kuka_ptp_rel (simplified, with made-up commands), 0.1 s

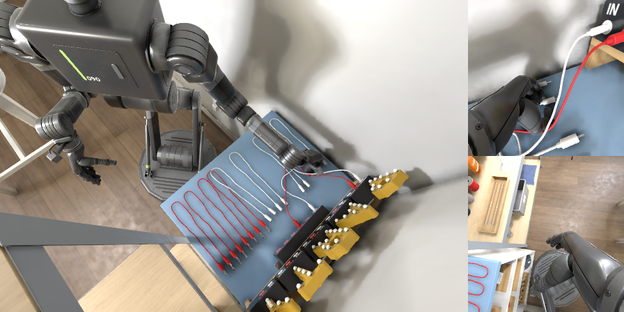R joints -15 8 -19 140 5 -101 90, 263 -88 122, 4 69 -72, 53 -62 -58, 96, tips 15 -12 123, 21 106 124, 4 106 125, -13 107 122, -28 104 102. L joints -13 17 52 86 -18 -70 104, 114 717 -4, 27 32 -91, 77 -64 0, 9, tips 18 -30 106, 18 -64 108, 6 -44 74, -10 -40 66, -22 -39 60. Torso joints 363. Base. Camera 449 380 940, -35 -1 -94, -11 99 3

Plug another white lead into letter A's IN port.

L: PTP_REL {A1 -0.10, A2 0.08, A3 -0.01, A4 -0.04, A5 0.23, A6 0.21, A7 -0.21}
L: GRIP(9.0)
